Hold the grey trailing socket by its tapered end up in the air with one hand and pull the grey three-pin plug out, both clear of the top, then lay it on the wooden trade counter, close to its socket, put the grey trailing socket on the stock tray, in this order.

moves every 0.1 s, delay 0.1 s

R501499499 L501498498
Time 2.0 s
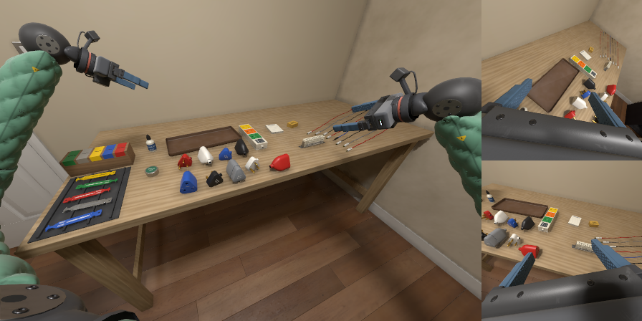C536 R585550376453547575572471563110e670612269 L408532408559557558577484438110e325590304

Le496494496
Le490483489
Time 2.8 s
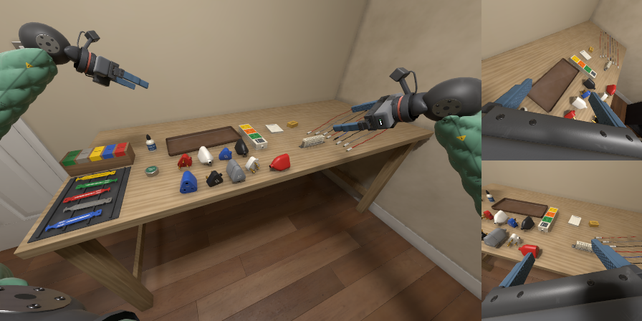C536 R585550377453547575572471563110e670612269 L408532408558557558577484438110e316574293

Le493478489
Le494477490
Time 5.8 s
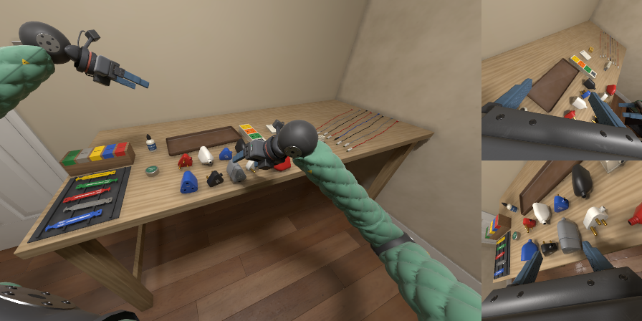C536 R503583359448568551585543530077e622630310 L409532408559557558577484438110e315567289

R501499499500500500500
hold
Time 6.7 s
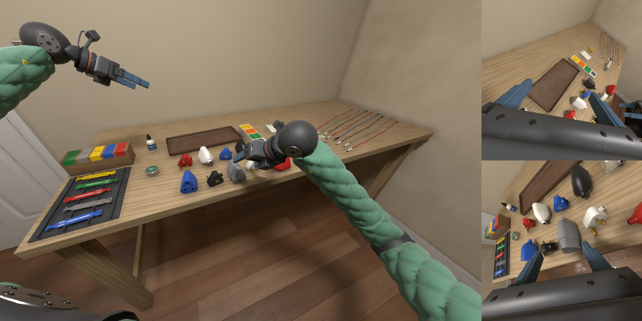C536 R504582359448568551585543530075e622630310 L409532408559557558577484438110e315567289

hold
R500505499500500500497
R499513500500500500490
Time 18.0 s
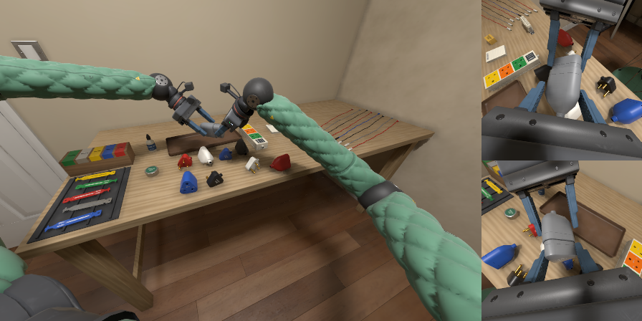C537 R480568393441569541533474591051e611598333 L469569397573569495467528410056e337509315

L501498499500500500490
L501498498500500500490
L500498498500500500490
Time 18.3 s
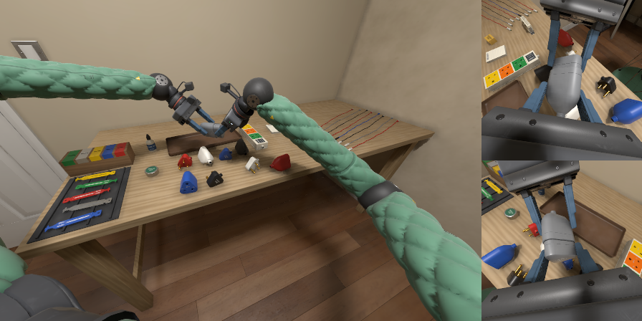C537 R480568393441569541534474591051e611598333 L469569397572569494467528410055e337509315

hold
hold
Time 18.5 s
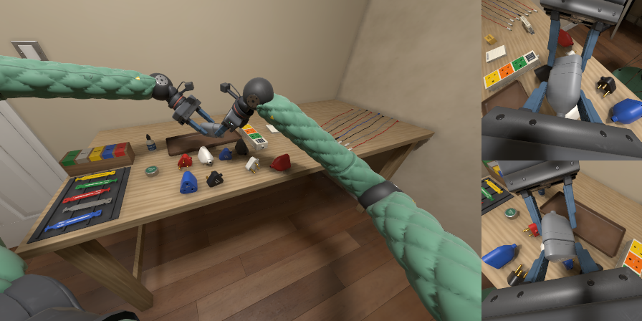C537 R480568393441569541533474591051e610598333 L469569397573569495467528410055e337509315

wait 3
R504497497
R508497496
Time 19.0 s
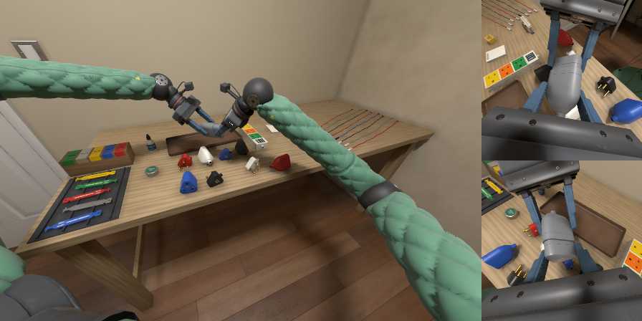C537 R480568393441569541533474591051e611598333 L469569397573569494467528410055e337509315

R512497495
R514497494
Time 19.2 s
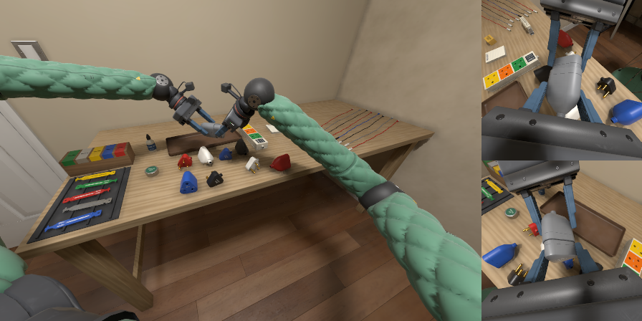C537 R481568392440569541533474591051e612599332 L470569396573568494467528410055e337509316

R516496493500500499500 L496498501
R518496493
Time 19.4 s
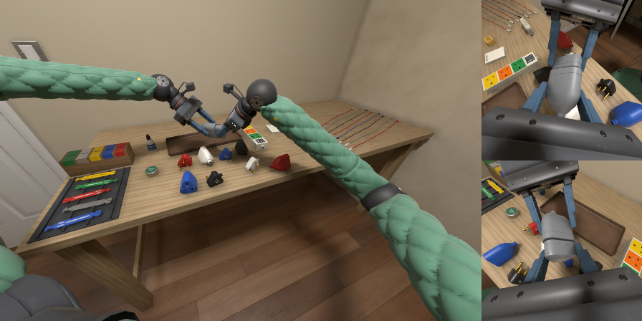C537 R482568391440569542533474591051e613599331 L471570396573568494467528410055e337510316

R519495492
R518496492
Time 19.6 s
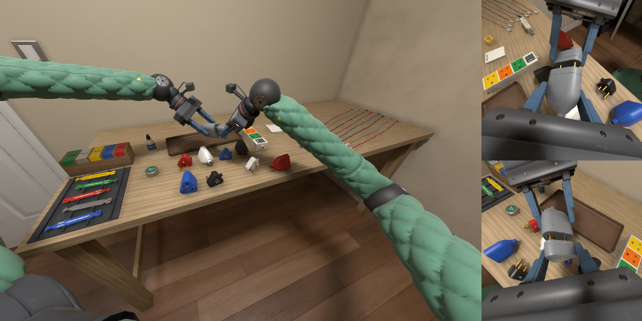C537 R486568390441569542533474591051e616598330 L469570397573568494467528410055e337509316

R516496492
R515498493e508507494
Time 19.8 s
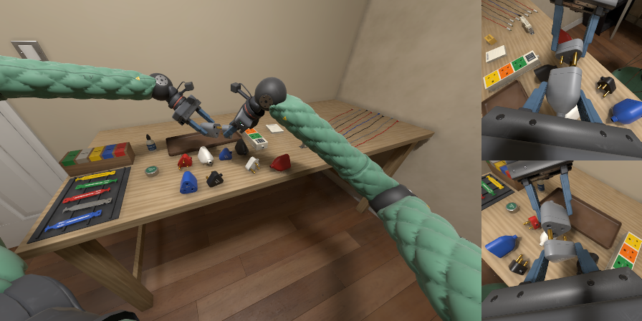C537 R489567389441569542533474591051e618598329 L469569397573569494467528410055e337509316

R513498494
R511498494
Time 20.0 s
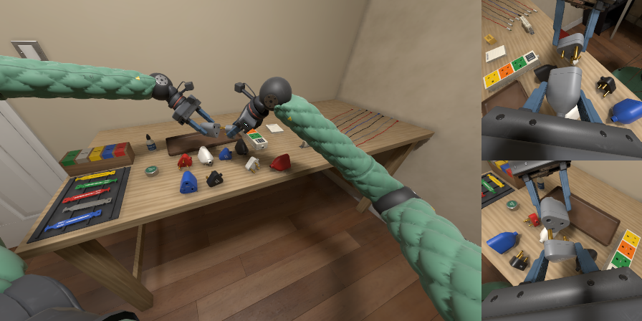C537 R492567388441569541533474591051e621599327 L469569397572569494467528410055e337509315

R507497496
hold
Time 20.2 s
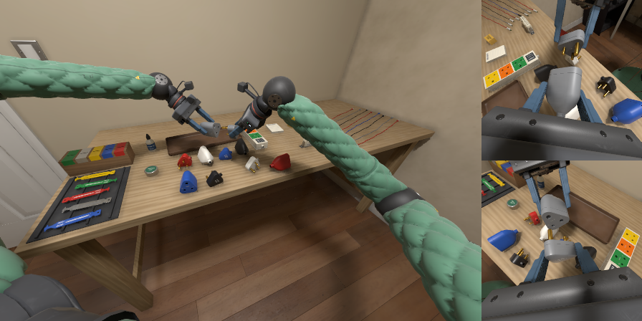C537 R494567387441569541533474591051e622599326 L469569397573569494467528410055e337509315

hold
hold
R500499501499500500500 L501499502499498500500
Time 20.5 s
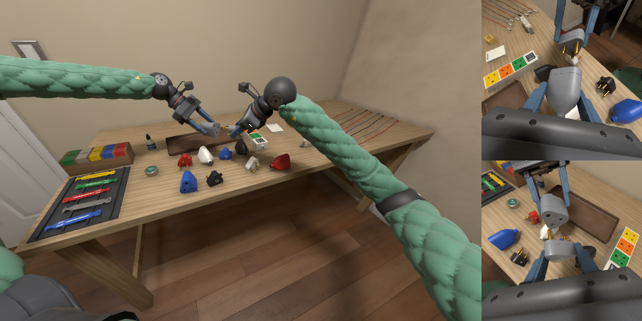C537 R494567387441569541533474591051e622599326 L469569397573569494467528410055e337509315

R499500504497501499500 L502499506497495500500
R497503509493503498500 L502501512495491500500
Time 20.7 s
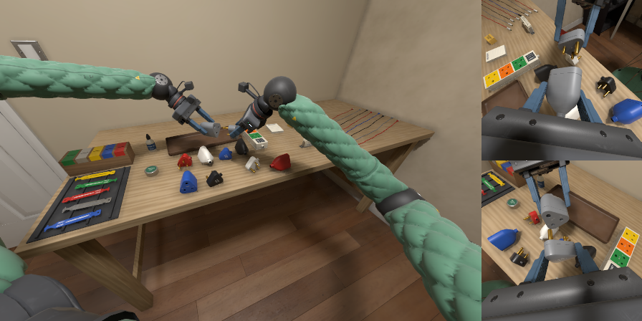C537 R494567388441570541533475591051e621599327 L469569398573569495468527409055e338509316

R495505514491504498500 L503502518493488499500
R494505516490505498500 L503503522491485499500
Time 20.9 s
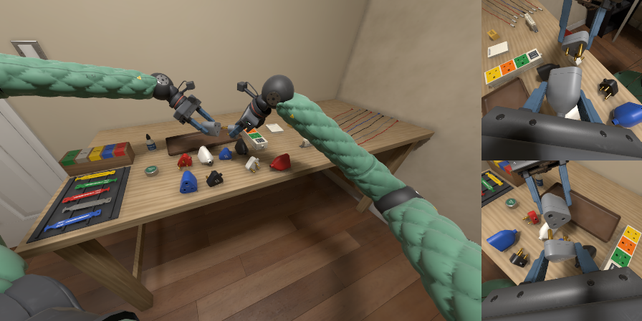C537 R493568390444573538535480591051e619597329 L469570401573568497475523406055e339507318

R495505518489506497500 L503503524491483499500
R495505517489506497500 L504502523491484499500
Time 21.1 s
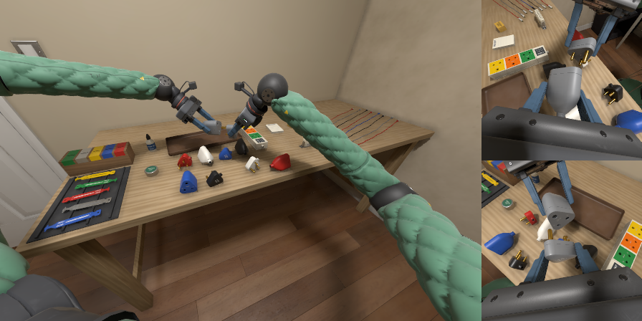C537 R491570394446577534538486591051e615595331 L470571406574568501486516402055e342504319

R495505517489506497500 L504502523491484499500
R495505517489505497500 L503502523491483499500
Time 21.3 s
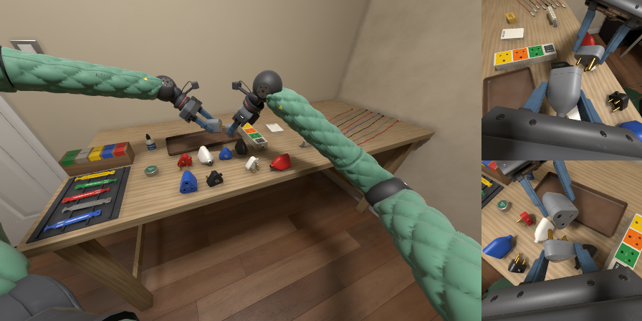C537 R490571398449581530542493591051e612593334 L471572412574567505498509400055e345502321

R494505517489505497500 L503503523491483499500
R494505517489506497500 L503503523491483499500
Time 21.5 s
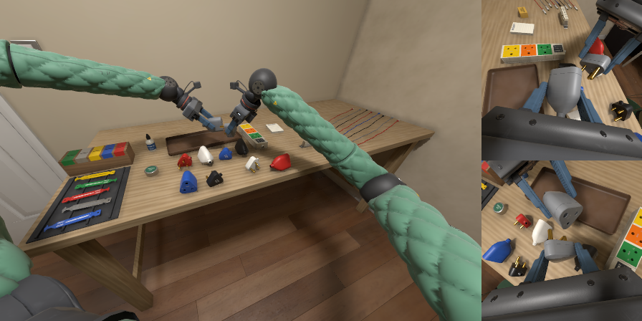C537 R489573402452584524545500589051e608590336 L471573417574567509511502401055e348499323

R494505518489506497500 L503504523491484499500
R495505517489505497500 L503504523491484499500
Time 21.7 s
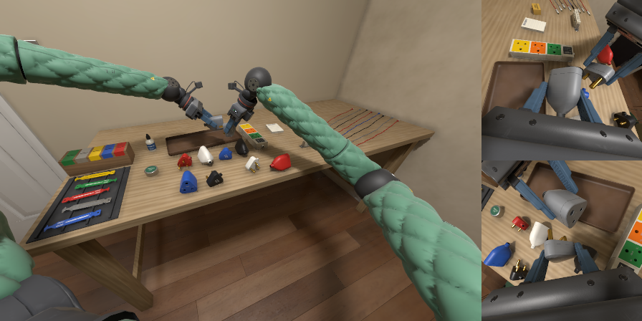C537 R488574405454587520548505587051e606589337 L472574421573567512520497402055e350497324

R494505516489506497500 L503505522491483499500
R494505516489506497500 L502507520491483499500
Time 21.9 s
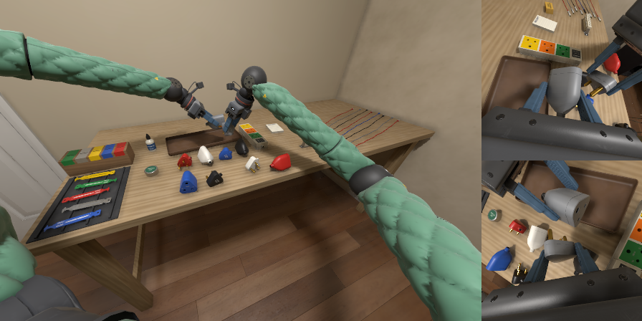C537 R486576410458590513552513584051e599586340 L472576427571568517534488407055e356493327

R495506515489506497500 L502509518491484499500
R496508513489505497500 L502512516491484499500
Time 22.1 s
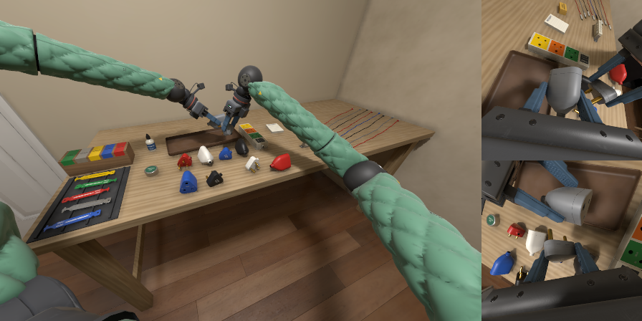C537 R485577413460591507556518581051e595584342 L473578431570569521545481412055e360490329

R497510511489505497500 L502514515491483500500
R497512507490505497500 L501515513491484500500
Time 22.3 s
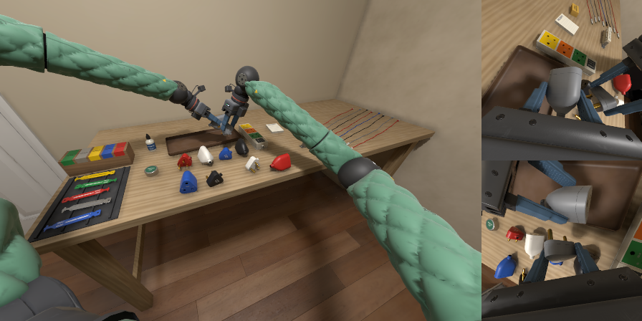C537 R484580416462593501560524576051e591583343 L473581435568570524554475420055e365487331

R498514504490505497500e485498503 L501515510492486499500
R499517502491505498500e491492504 L501512506494490499500
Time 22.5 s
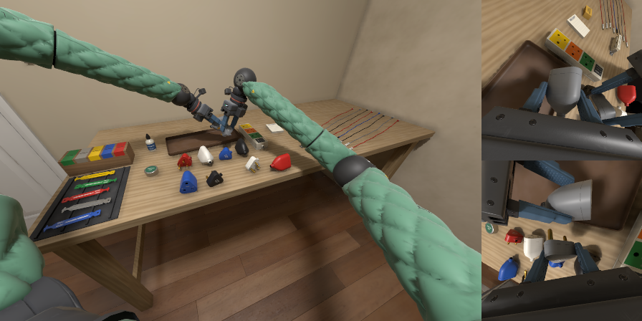C537 R483583418464593495563528572051e588582344 L473585438565571527563470429055e369485333

R500518501492504498500 L500507504497493500500
R501520499494503498500 L501502501
